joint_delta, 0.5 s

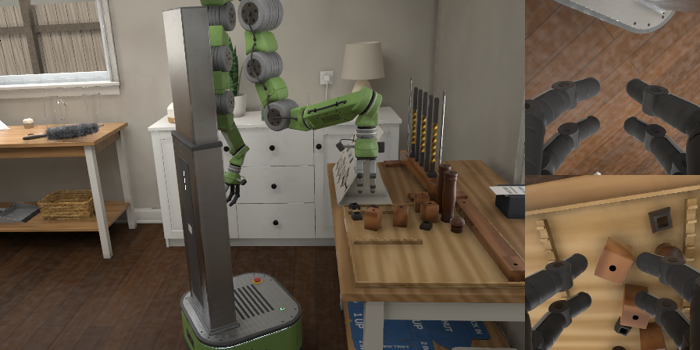R joints 62 0 12 96 128 131 17, 247 -544 905, -4 -9 -100, 60 79 -9, 38, tips 18 -27 147, 18 27 146, -18 27 146, -18 -27 147. L joints 49 -20 10 52 144 68 144, 75 288 606, -36 -2 -93, -88 -33 34, 20, tips 18 18 146, 18 -18 146, -18 -18 146, -18 18 146. Torso joints 836. Base. Camera -587 -1644 1402, 38 87 -31, 91 -42 -5

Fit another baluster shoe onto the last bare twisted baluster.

R483479492508507488498500t500500500i500500500m500500500r500500500 Lt500500500i500500500m500500500r500500500 B500500500
